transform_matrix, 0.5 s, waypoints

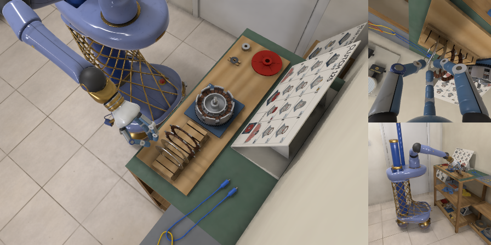R 520 -338 943, 76 -1 -65, 1 100 0, 19, tips 0 -17 147, 15 9 147, -15 9 146. Base. Camera 858 -518 1838, -29 29 -91, 78 63 -5
matrix: -0.649 0.010 0.761 0.520 0.008 1.000 -0.007 -0.338 -0.761 0.002 -0.649 0.943; gripper: 0.019; thumb: 0.000 -0.017 0.147; index: 0.015 0.009 0.147; middle: -0.015 0.009 0.146
base: 0.000 0.000 0.000

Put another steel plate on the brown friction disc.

matrix: -0.649 0.003 0.761 0.547 0.004 1.000 0.000 -0.335 -0.761 0.003 -0.649 0.923; thumb: 0.000 -0.018 0.147; middle: -0.016 0.010 0.146
